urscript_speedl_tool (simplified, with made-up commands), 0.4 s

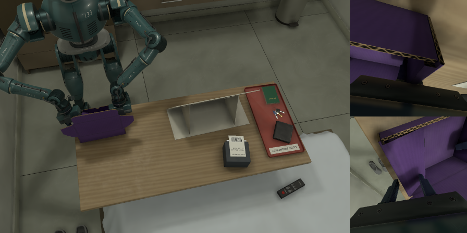R -428 1419 745, 36 88 -31, 93 -30 23, 52. L -216 1462 798, 12 87 -48, 97 0 24, 9. Base. Camera 2283, 3 86 50, 100 -4 0

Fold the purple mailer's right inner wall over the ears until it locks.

right: speedl(in_tool([0.018, -0.020, 0.039, 0.43, -0.18, -0.21]), a=5)
right: rq_move(164)
left: speedl(in_tool([0.000, 0.000, 0.000, 0.00, 0.00, 0.00]), a=5)
left: rq_move(255)
set_base([0.000, 0.000, 0.000])
